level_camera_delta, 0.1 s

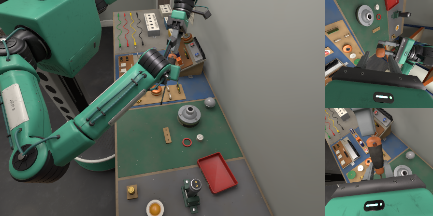R 26 472 543, 22 72 66, 95 0 -32, 28. L 46 404 606, -21 76 -62, -24 -65 -72, 56. Base. Camera 1497, 0 78 62, 100 0 0

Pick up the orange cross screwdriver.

R500500500500500500472 L500500500 B500500500
